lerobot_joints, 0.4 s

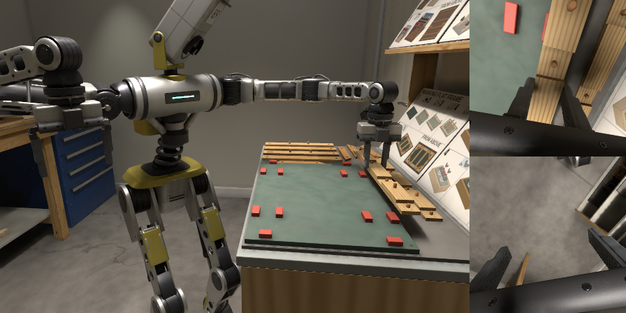R joints -12 100 32 124 -70 101 -140, 309 -348 1046, 0 0 -100, 0 100 0, 110. L joints 88 56 -85 70 88 -93 -31, 517 408 937, 0 0 -100, 71 71 0, 37. Torso joints 383. Base. Camera 979 -452 1234, -77 57 -29, 60 80 -2
{"right_j1.pos": -12.1, "right_j2.pos": 100.1, "right_j3.pos": 32.3, "right_j4.pos": 123.9, "right_j5.pos": -70.4, "right_j6.pos": 100.7, "right_j7.pos": -140.3, "right_grip.pos": 100, "left_j1.pos": 87.8, "left_j2.pos": 56.1, "left_j3.pos": -84.6, "left_j4.pos": 70.2, "left_j5.pos": 87.6, "left_j6.pos": -92.8, "left_j7.pos": -31.1, "left_grip.pos": 34, "t1.pos": 383.1, "forward.pos": 0.0, "left.pos": 0.0, "turn_left.pos": 0.0}

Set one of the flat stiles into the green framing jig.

{"right_j1.pos": -12.1, "right_j2.pos": 100.1, "right_j3.pos": 32.3, "right_j4.pos": 124.0, "right_j5.pos": -70.4, "right_j6.pos": 100.7, "right_j7.pos": -140.3, "right_grip.pos": 100, "left_j1.pos": 86.2, "left_j2.pos": 53.9, "left_j3.pos": -87.3, "left_j4.pos": 77.8, "left_j5.pos": 88.0, "left_j6.pos": -88.9, "left_j7.pos": -21.3, "left_grip.pos": 0, "t1.pos": 383.5, "forward.pos": -0.2, "left.pos": 0.0, "turn_left.pos": 0.0}
